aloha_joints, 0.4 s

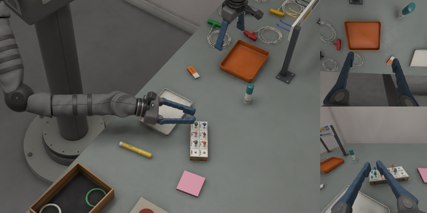R joints 45 22 -65 81 11 -13 -135, 707 54 97, 72 67 -18, 68 -73 0, 19. L joints 71 52 -61 84 122 -127 77, 582 389 161, 0 0 -100, 8 -100 0, 124. Camera 1396 -809 1581, -42 44 -79, 70 72 2
[1.238, 0.911, -1.073, 1.467, 2.131, -2.219, 1.348, 1.00, 0.785, 0.384, -1.127, 1.413, 0.195, -0.224, -2.362, 0.15]

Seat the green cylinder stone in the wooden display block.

[1.239, 0.911, -1.073, 1.467, 2.131, -2.219, 1.348, 1.00, 1.050, 0.585, -1.313, 1.738, 0.654, -0.617, -2.278, 0.40]
